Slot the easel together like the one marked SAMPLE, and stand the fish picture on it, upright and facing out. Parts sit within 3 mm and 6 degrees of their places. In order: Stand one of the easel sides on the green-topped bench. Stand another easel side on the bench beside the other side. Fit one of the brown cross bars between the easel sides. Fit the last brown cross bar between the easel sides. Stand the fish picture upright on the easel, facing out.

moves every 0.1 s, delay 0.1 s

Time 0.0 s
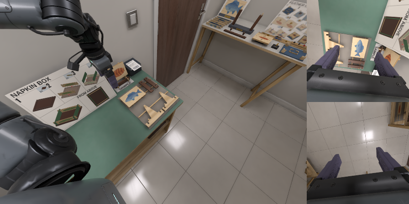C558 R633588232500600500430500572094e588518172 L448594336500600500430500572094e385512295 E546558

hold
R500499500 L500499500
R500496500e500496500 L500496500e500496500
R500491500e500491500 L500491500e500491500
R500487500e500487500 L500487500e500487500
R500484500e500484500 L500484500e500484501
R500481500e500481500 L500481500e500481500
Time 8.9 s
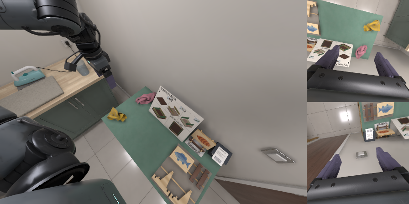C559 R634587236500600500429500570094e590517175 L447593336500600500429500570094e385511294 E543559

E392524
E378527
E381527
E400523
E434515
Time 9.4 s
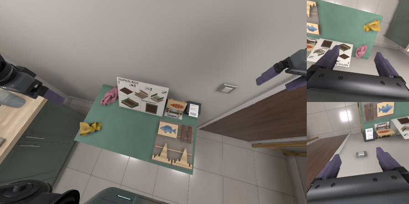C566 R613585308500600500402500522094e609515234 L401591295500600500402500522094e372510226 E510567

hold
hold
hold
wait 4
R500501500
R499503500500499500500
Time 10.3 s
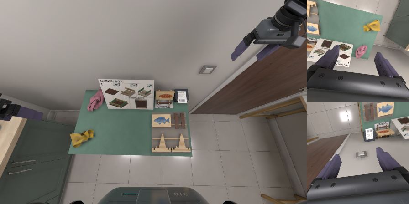C568 R594583334500600500400500500094e606513261 L391589275500600500400500500094e376507201 E500569

R498507501499498499500
R497511502499496499500
R496515502499495499500
R496520502498493498500e500511510
R494524502498492497500e500514512
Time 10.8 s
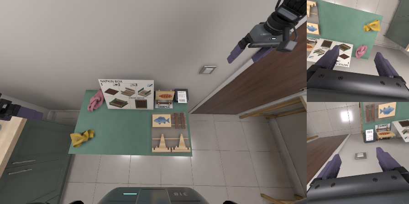C568 R593588335501600499400501495094e606515262 L391589275500600500400500500094e376508201 E500569

R493528502498491498500e500514512
R491532501497489498500e500517513
R490536500497488498500e500520515
R489539499497487498500e500522515
R487542498497486498500e499524515
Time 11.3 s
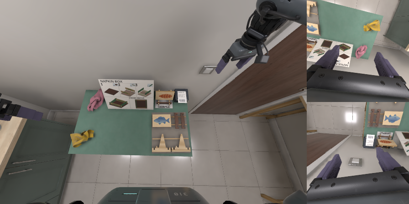C568 R589605335507600494403505475094e605524270 L391589275500600500400500500094e376507201 E500569

R485545497497485498500e499527515
R483547495497484499500e500529514
R482549493497483500500e500531513
R480552490497483500500e500534512
R478553487497483501500e500537511
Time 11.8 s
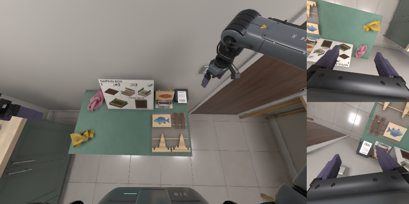C568 R580630333512599491415505448094e605539278 L391589275500600500400500500094e376508201 E500569

R477553484498482502500e500538509
R476553481498482503500e501541506
R474552478498483503500e502544504
R473551476499483504500e501543501
R472550473499483505500e500543499
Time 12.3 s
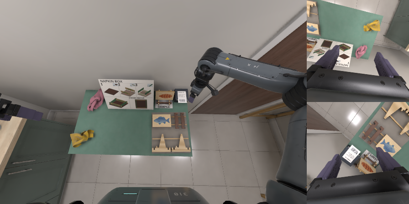C568 R567659324512599490437500422094e604561283 L391589275500600500400500500094e377507201 E500569

R471548471499484505500e499546496
R471546468500485505500e501545492
R472542466500486506500e501544489
R472538465500487506500e501543486
R473536465501488506500e500543483
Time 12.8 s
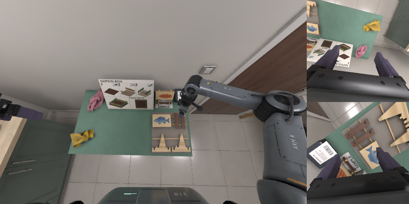C568 R551686307505599491464494407094e604586280 L391589275500600500400500500094e376507201 E500569

R474533464502489506500e501542479
R476529464502490505500e502539477
R478525464502491505500e501537475
R480522464502493505500e502535472
R484520465502494504500e502532471
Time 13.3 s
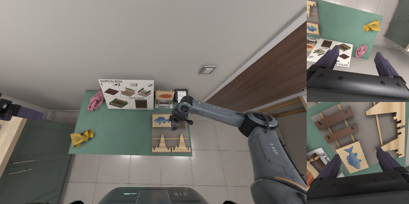C568 R537703287497600494485494401094e604609268 L391589275500600500400500500094e376508201 E500569

R486517467502494503500e501530470
R488515468502495502500e500527469
R490513469502496501500e501524469
R493511471502497501500e501521469
R496509472502498500500e502519469
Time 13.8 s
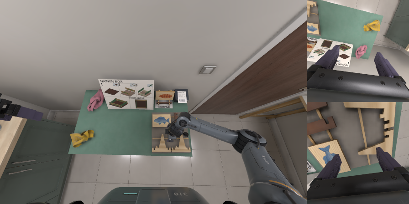C568 R529713269492600497495497400094e604625252 L391589275500600500400500500094e376508201 E500569

R498507474502498499500e501516469
R499506475501498499500e501514470
R501505477501499499500e501511472
R503505479501499498500e501509474
R503504481e500507476
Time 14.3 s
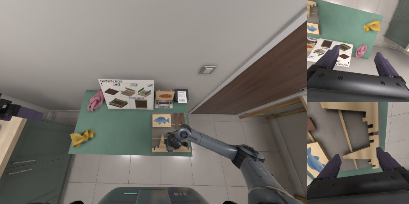C568 R528716254494600500499499400094e605633235 L391589275500600500400500500094e376508201 E500569

R503503483500499498500e500506478
R504502484500499498500e500505480
R503501486500499498500e500504483
R504501488e500503486
R503501491500500498500e500502488
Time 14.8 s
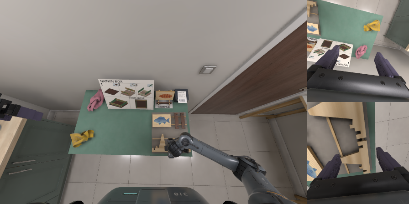C568 R530718245498600500501500400094e605636223 L391589275500600500400500500094e376508201 E500569

R503501493e500501490
R502500495500500499500e501501493
R502500497
hold
hold
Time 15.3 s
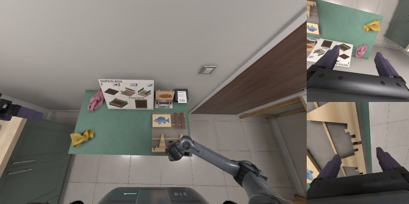C568 R532718241500600500501500400094e605637219 L391589275500600500400500500094e376508201 E500569

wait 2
L500502501500501499500
L500504502501504498500
L499507503501507497500
L499511504501510496500e489513502
L499515505502512495500e484519503
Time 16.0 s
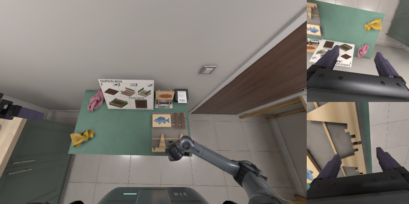C568 R532718241500600500501500400094e605637219 L390591275503600501400503506094e375509201 E500569

L500518506503515494500e483522502
L501521508504518493500e483525503
L503525509505520492500e482529505
L505528510506522492500e481533506
L508531510507525492500e481537508
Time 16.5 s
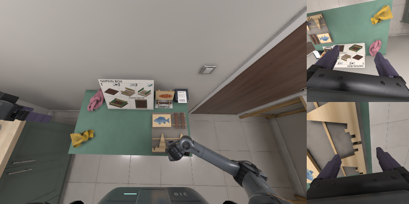C568 R532718241500600500501500400094e605637219 L391601279517599504408514537094e366522203 E500569

L511534510508526491500e483540510
L515536511509527491500e484543511
L519539511510529492500e487544515
L524540512511530492500e489545516
L528540511513530491500e494549517
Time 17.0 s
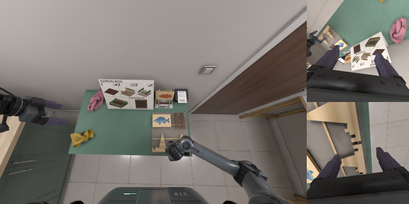C568 R532718241500600500501500400094e605637219 L398621285535593506442517580094e356545209 E500569

L533539510514531491500
L537538510515531492500
L540538507515530493500
L543535506515529493500e507544521
L545532504515529493500e509539521
